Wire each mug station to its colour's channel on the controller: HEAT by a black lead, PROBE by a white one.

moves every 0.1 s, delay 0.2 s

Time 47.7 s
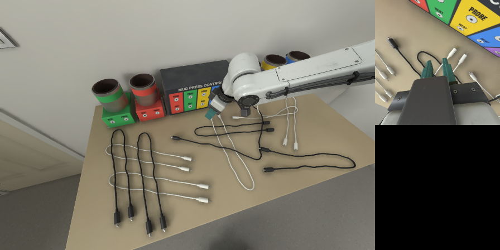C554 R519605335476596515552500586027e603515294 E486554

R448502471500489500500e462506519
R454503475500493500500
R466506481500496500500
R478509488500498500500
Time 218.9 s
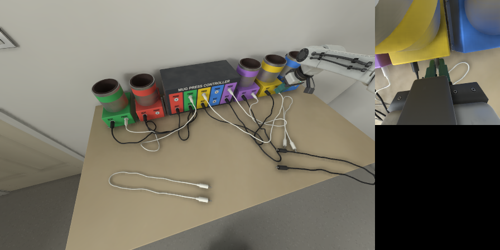C554 R626615388491595531597501526012e611537289 E486554

R497498509
R498498506
R498498505
hold
hold
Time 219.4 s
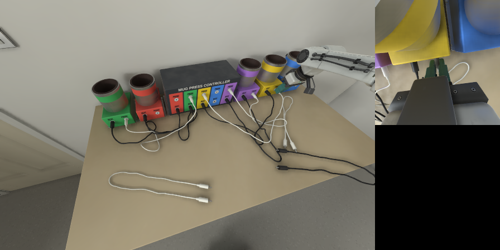C554 R626615388491594533597500525012e613536288 E486554

R498498503
R499498500503500501512
hold
R499498500501500500500e501495500
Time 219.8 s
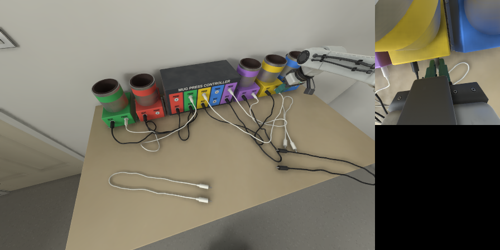C554 R626615387491593534597500525011e614536286 E486554

hold
hold
R501500499
R501498498
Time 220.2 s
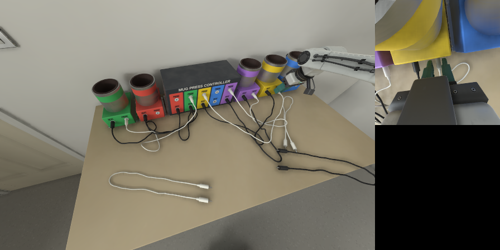C554 R626614388491593535597500525024e614534286 E486554

R501490493
R501481485
R498476471500499500500
R493478458500496500504e534462459
